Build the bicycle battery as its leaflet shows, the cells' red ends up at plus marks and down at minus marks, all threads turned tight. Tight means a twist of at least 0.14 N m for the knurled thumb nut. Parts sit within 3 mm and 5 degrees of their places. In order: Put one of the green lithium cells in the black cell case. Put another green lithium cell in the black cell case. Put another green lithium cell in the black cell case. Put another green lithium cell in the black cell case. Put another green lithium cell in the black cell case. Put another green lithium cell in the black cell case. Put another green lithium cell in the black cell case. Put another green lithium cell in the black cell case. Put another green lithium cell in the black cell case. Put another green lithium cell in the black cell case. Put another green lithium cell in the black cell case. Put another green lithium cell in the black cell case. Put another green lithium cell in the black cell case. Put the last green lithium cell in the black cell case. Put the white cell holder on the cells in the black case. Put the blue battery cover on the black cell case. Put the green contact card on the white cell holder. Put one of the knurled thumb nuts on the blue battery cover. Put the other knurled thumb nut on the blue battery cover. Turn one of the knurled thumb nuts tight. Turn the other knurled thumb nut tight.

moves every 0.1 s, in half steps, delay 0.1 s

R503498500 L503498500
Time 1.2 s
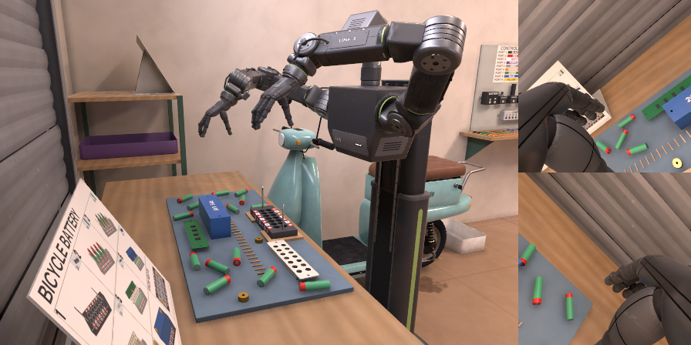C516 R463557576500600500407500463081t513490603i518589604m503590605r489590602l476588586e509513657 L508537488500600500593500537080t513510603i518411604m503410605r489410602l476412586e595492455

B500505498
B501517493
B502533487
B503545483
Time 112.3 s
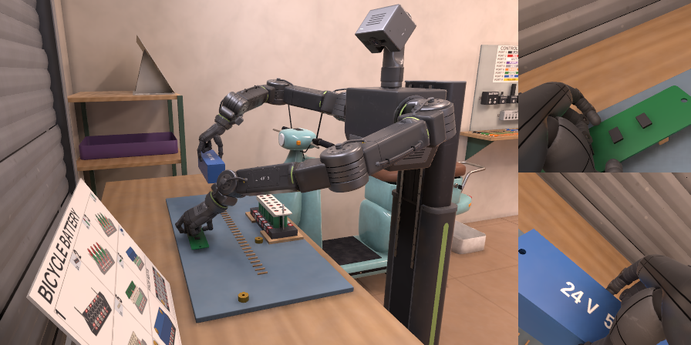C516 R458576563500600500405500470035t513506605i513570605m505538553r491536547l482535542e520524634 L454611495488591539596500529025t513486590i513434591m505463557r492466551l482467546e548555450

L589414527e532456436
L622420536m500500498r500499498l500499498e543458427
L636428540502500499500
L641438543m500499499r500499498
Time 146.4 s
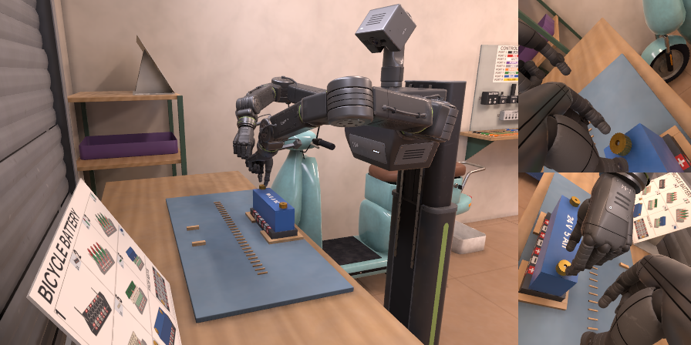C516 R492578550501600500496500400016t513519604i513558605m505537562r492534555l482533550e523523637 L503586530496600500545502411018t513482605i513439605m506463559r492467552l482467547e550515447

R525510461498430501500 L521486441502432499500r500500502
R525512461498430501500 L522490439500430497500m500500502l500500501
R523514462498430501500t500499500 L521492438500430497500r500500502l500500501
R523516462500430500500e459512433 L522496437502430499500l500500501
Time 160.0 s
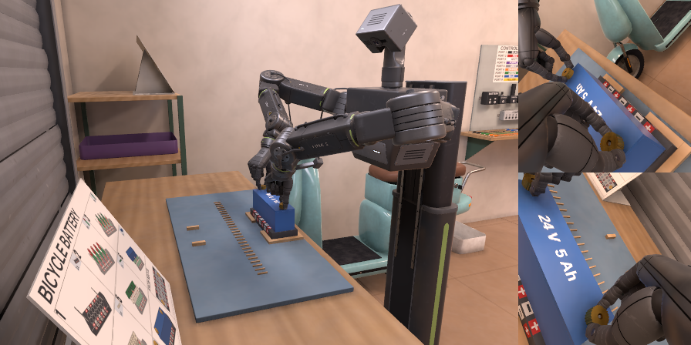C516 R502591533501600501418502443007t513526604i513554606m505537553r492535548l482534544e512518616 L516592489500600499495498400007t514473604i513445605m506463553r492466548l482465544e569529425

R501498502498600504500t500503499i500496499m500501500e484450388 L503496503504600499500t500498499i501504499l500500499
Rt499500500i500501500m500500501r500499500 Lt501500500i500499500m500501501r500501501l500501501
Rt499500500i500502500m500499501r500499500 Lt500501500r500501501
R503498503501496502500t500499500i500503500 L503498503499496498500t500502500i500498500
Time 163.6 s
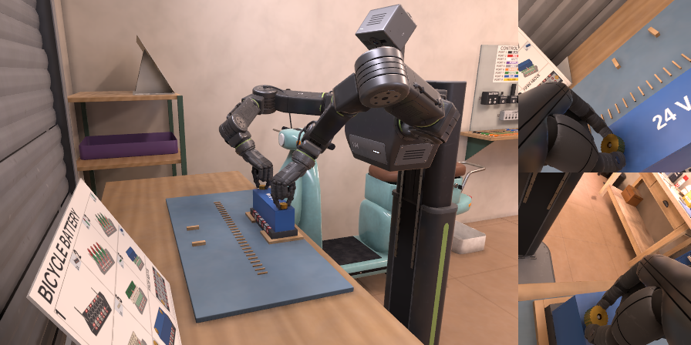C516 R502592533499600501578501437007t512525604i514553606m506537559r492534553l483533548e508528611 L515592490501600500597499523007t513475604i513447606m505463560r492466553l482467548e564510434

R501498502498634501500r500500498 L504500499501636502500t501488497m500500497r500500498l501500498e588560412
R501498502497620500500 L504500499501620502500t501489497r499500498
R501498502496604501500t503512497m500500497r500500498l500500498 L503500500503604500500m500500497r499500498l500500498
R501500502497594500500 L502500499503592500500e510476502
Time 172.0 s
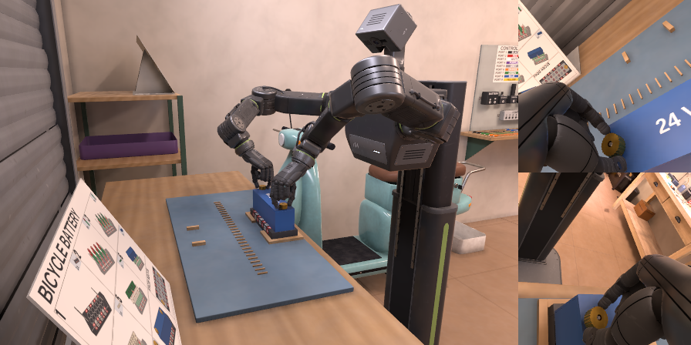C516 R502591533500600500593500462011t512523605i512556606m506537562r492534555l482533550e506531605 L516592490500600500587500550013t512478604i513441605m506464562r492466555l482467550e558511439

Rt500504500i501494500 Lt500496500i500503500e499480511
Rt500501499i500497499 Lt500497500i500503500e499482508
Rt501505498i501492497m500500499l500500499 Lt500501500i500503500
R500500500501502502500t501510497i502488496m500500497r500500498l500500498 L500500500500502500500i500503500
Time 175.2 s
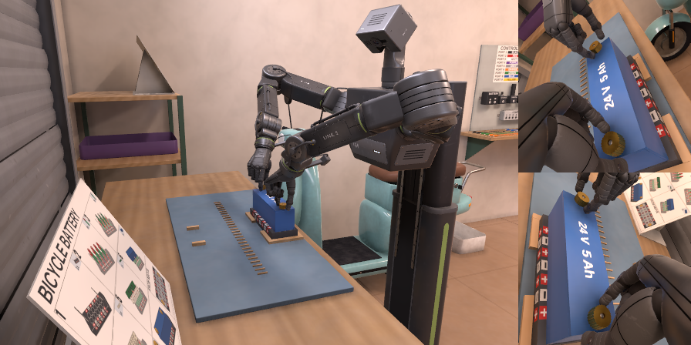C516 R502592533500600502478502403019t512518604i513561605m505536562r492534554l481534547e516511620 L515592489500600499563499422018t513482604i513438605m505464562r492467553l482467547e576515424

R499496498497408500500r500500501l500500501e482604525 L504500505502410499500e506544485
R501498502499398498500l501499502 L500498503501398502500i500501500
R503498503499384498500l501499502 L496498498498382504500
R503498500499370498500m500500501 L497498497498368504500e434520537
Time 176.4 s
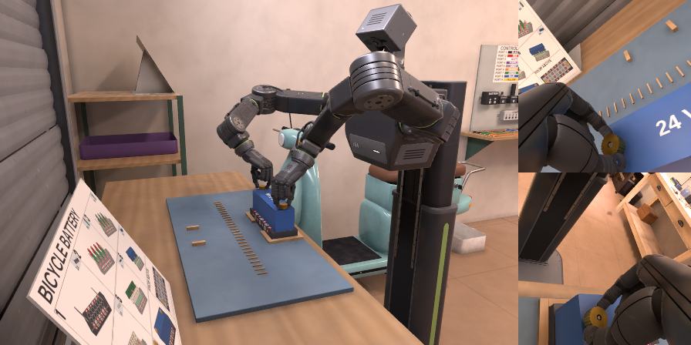C516 R502592533500600500594500465010t513523605i513555606m505536563r492534555l482533550e506529604 L516592490500600500585500552009t513477605i513446606m506464562r491466556l482467550e558509440

R501500502500504500500t501505499i501493498m500500499 Lt500497499i500504499e501486507
R503500500500508500500t501509498i502488497m500500497r500500498l500500498 L503500500500508500500t500492498i501508498m500500498r500500498l501500499
R503500500500546500500t501509498i502488497l501500498 L503500500500546500500t501489496i502512496m500500497l501500498
R501500502501592502500t501509497m500500497r500500497e520484567 L503500500500592500500r500500497e562534421
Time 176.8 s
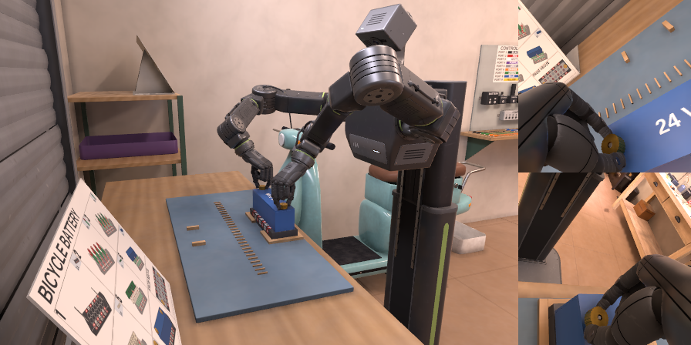C516 R502592533500600500590500457008t513524604i513553606m505536560r492534554l482533548e507529606 L515592490501600500590499545008t513476604i513447605m506464560r491466554l482467549e559508440

R501500502500628503500t501510497i501488496m500500497l501500498 L503500500500626500500t501488496i502512496m500500497l501500498e590558393
R501498502498638501500t502510497r500500498 L503500500501638502500t500488497r500500498l500500498e592562404
R500498500497624500500m500500497r500500498l500500498 L502500499501626502500t500489497m500500497r500500498l500500498
R501498502497604500500i502488496r500500498l500500498e527430522 L502498499501606502500r500500498l500500498
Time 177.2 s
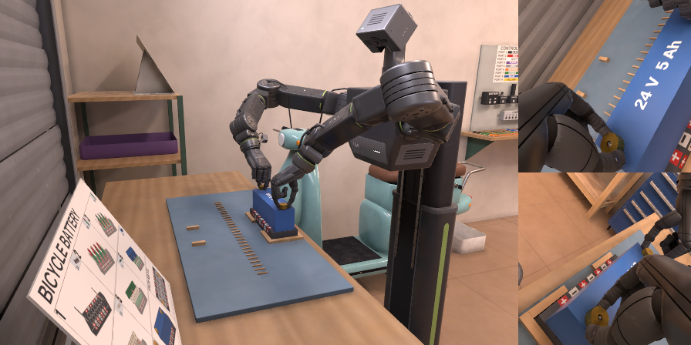C516 R502592533499600502535502406008t512525604i513553605m505536557r492533551l483533546e512522620 L516592490501600499595498470007t514474604i513446605m506463557r491466552l482467546e573515425

R500498500497590500500 L503500500503590500500e515468503
R501498502498582501500m500500498r500500498l500501498e522384458 L502498499503580500500t499491497m500500497r500500498l500499498e505484503
R503498503498572501500e518410459 L499498498504570502500e504520492
R505498503500562500500 L499498498501564502500
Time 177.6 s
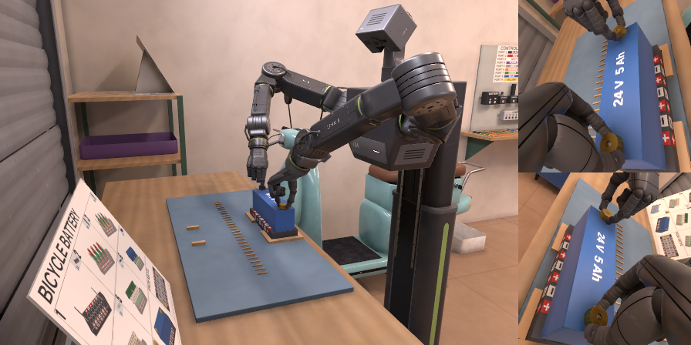C516 R502592533499600501485501401008t513525604i513553605m505537555r492533549l482533544e516505616 L516592490501600499569499428007t514474604i513446605m506463554r492466549l482466544e575512425

R504500502499560498500m500501498r500501499l500501499 L500500500501562502500m500499499r500499498l500499499
R501498502498560501500 L503498503501562502500
R501498502498578501500 L504498502502578499500
R501498502500606503500e475550482 L503500500502604499500
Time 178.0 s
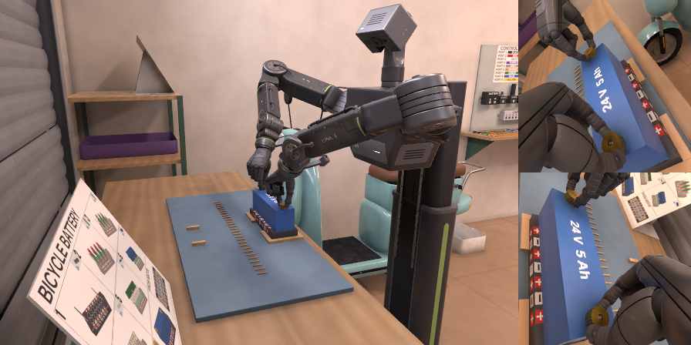C516 R502592533500600501450501414008t512525604i513554605m505538553r492534548l482534543e515511619 L515592490500600499537499407007t514474604i513446605m506463553r492465548l482465543e575522422

R501498502498630501500t503509497r499501499l500501500 L503500500502628499500t497490498r500499499e435554534
R500498500500642503500t503509498e463506398 L503498500502640499500t497491498
R503498500500614503500t501504499i501494499e475480393 L504498502503614497500t499496499i501507498
R503498500t499500500i500501500r501499501l500499500e491468421 L501498502502568499500t501500500i500501500r500501501
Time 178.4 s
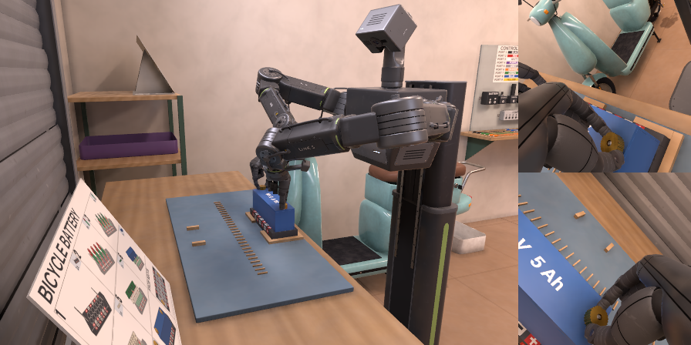C516 R502592533501600500404501473008t513524604i513553605m505537553r491535547l482535543e510514606 L515592490500600499462499407007t513474604i513446605m506462553r492465547l482465543e563530429

Rt499500500i500502500 L501498502502524499500t501501500i500499500
Rt500499500i500502500 Lt501502500i500499500
R501498502500470500500i500503500 L504498502500468500500t500503500i500498500
R501500502502424499500t500497500i500503500e512520576 L501500502498422501500t500503500i500497500
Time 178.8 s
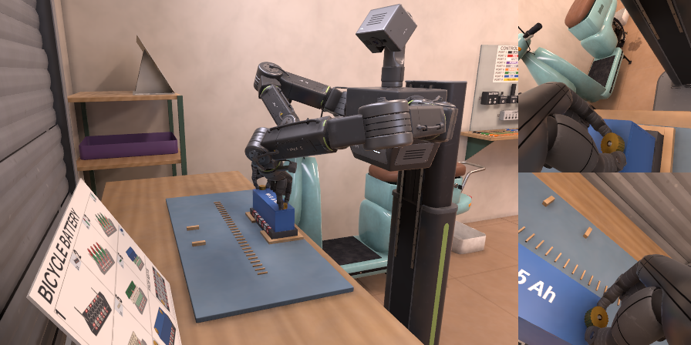C516 R502592532500600500402500479011t512523604i513556605m505538553r492534548l482534543e510511602 L515592490500600500456500410011t514477604i512444606m506462553r492466548l482465543e562530430

R503500503502384499500t501495500i500505500m500499504r499500503l500500501e521536615 L503500500498384501500t499505500i500495500m500501504r500500503l500500502
R504500505500366500500t501494500m500500505l501499504e527548619 L504498502500368500500m500501506r500501503l500502504
R501498504498372501500t501497500m500500505r500499503l500500504e525536589 L504498502501372502500m500501506r500502503l500501503
R500498503497388500500m500500505r500500504l500499502 L501498502501388502500t499502500i500497500m499500505r500500504l501502503
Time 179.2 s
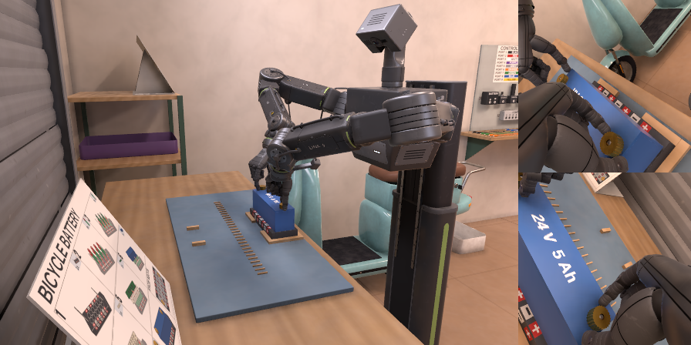C516 R503592533500600502441502420019t512518604i513561605m505537557r492534551l482534546e514517620 L516592490500600498527498404016t513481604i513440605m506464559r492467551l481466546e573524423

R498498501497404500500m500500504l500500501e512486514 L500498500501404502500l501501503
R497498500497410500500m500500503r500501503l500500501e501514510 L504500502503412500500r500499503e509450511
R497498497497410500500m500500502e491568518 L505500503503410500500m500500501e511512491
R499498498497406500500i499500500r500500501l500500501 L503500503501406502500l500500501e506556479
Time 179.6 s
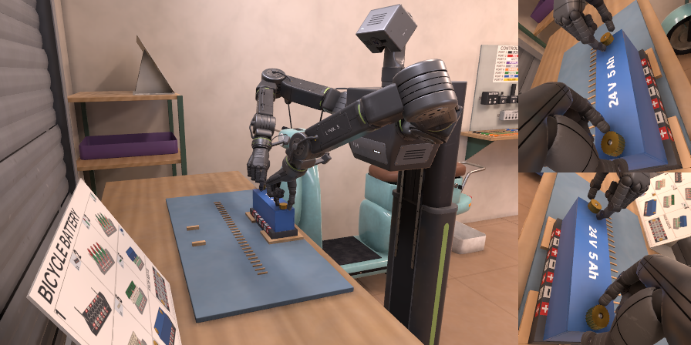C516 R502592533499600502493502400019t513518604i513561605m505537562r492534555l482534548e515519623 L516592490501600499574499433019t513482604i513438605m505464562r492466555l482467549e576515423

R501498502499396498500l501499502 L497498500500396503500r500500501
R501498502499382498500 L497498497500380503500
R503498500499368498500l500500501 L499498498500366503500i499500500e428514542
R504498499499360498500l500500501e461528404 L498498501498360501500i499501500e401468581
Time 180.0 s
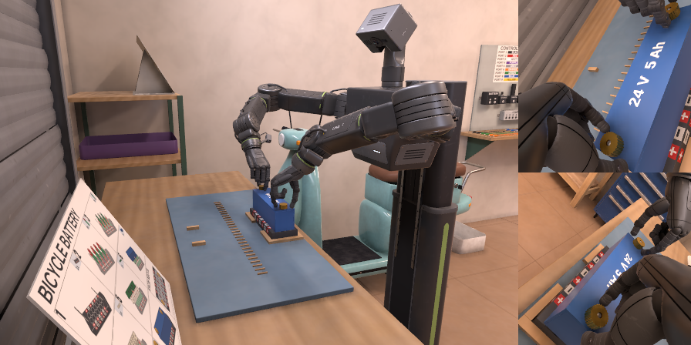C516 R502592533499600501558502418019t513518604i512561605m506537562r492534556l482533549e510531618 L516592490501600501600499495019t513482604i513438605m505464562r492466556l482467550e571523424

R504498499499374498500e467498399 L498498501497376503500e401434599
R503498500500418497500 L500496500496418501500i500501500
hold
hold
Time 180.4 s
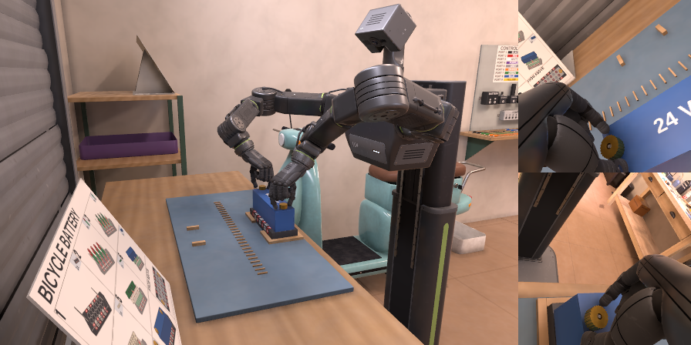C516 R502592533501600500593499462019t513518604i512561605m506537562r492534556l482533550e506531605 L515592490500600501587500549018t513482604i512439605m505464562r492466556l482467550e559515436

L504498499
hold
Rt500504500i500495500 Lt500496500i500504500e498492507
Ri500494500 Li500505500
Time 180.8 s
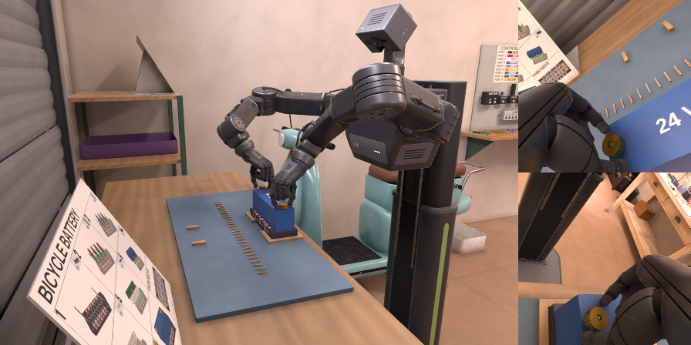C516 R502592533500600500593500463018t513518604i512560606m506537562r492534556l482533550e506531605 L516592490500600500587500550017t513482604i512439605m505464562r492466556l482467550e559515437

R503500500500502503500i501494500 L503500500i500505500e498482510
Rt500503501i501494500 Lt500497500i500505500e498482513
R503500500500500500500t500503501i501494500 Lt500497500i500505500e498478513
R501498502500500500500t500504500i500499500 Lt500497500i501505500
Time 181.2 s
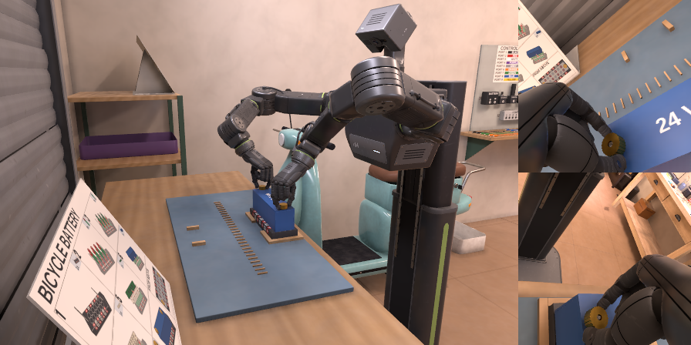C516 R502592533499600500592501462011t513522605i513554606m506537562r492534556l482533550e506531605 L516592490500600500587500550010t513477604i512445606m505464562r492466556l482467550e558511439

Lt500497501i500501500e499482511
Rt500505499i501492498 Lt500501500i500503499e499480514
R503500500500516500500t501509497i502486496m500500498r500500498l500500498 L501498502500518500500t500496499i500507498r500500499
R503500500500558500500t501512496i503484495m500500497e512490542 L501500502500564500500t501491497i502511497m500500498r500500497l500500498
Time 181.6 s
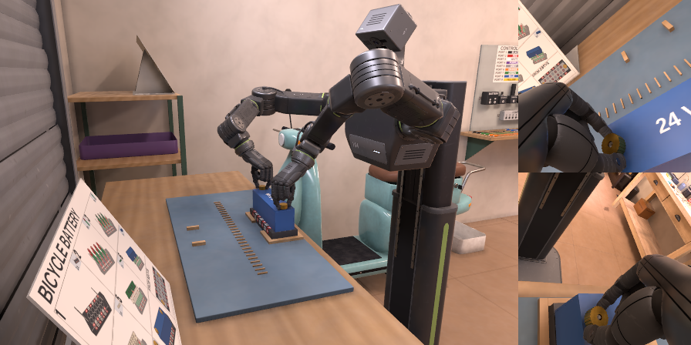C516 R502592533500600500592501460009t513524605i513554606m506537562r492534555l482533550e506531606 L516592490501600500588500548009t513477605i513446605m505464562r492466555l482467550e559508440

R501500502500600500500i502485495r500500497l501500498 L503500503500610500500t501488496i502513496m500500497l501500498e574544408
R501498502498626501500m500500497l501501498 L506500500500638500500l501500498e596564393
R501498502498628501500r500500498 L504500499501638502500t501489497m500500497r500500498l501499498e590564408
R501498502497610500500t503511497m500500497r500500498l500500498 L503500497501620502500i502513496r500500498
